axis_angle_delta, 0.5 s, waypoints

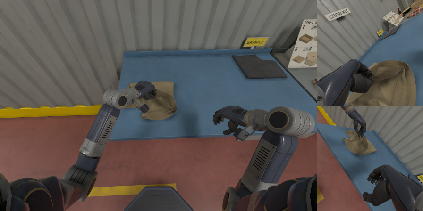R 374 -254 953, 0 0 -100, 91 41 0, 34, tips 15 22 124, 21 71 125, 4 71 125, -12 72 121, -27 74 109. L 567 35 917, 30 -24 -92, -75 53 -38, 0, tips 18 -47 121, 21 -60 127, 3 -51 124, -13 -49 122, -27 -50 110. Base. Head 0 53. Camera 108 0 1446, 61 0 -80, 0 -100 0

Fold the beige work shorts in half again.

right position: 0.0 0.0 0.0; gripper: 3.4; thumb: 0.0 0.0 0.0; index: 0.0 0.1 0.0; ring: 0.0 0.0 0.0; little: 0.0 0.0 0.0
left position: -2.3 1.8 -2.0; rotation: -0.58 -0.81 0.00 6.7; thumb: 0.3 -3.0 -1.9; index: -0.1 2.9 -1.3; middle: 0.1 0.7 -0.4; ring: 0.0 0.0 0.0; little: 0.0 0.0 0.0
base: 0.0 0.0 0.0
head: 0.0 -0.1
